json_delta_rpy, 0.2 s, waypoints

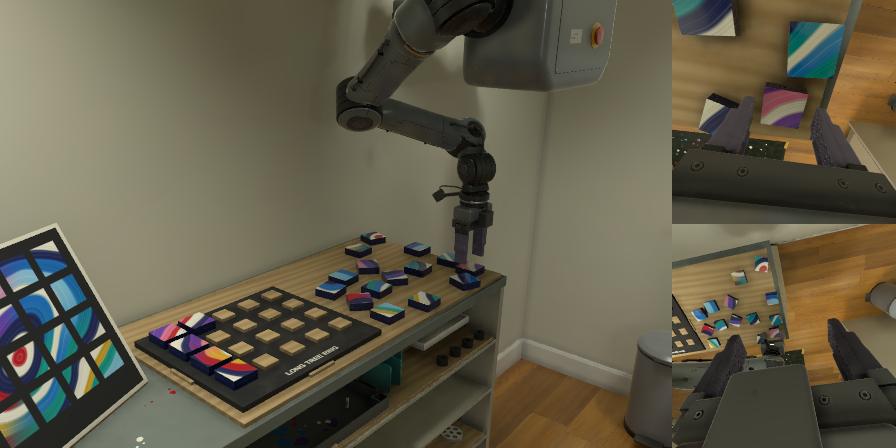R 407 -157 508, 0 0 -100, 0 -100 0, 94. L 143 -63 56, 0 0 -100, -4 -100 0, 64. Base. Camera -545 1195 577, 63 -71 -31, -75 -66 1

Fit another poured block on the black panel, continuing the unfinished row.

{"right": {"position": {"x": 0.0, "y": -0.5, "z": 0.1}}, "left": {"position": {"x": -1.3, "y": 1.5, "z": -26.0}, "rotation": {"roll": -0.1, "pitch": 0.2, "yaw": 0.3}}, "base": {"forward": 0.0, "left": 0.1, "turn_left": 0.0}}
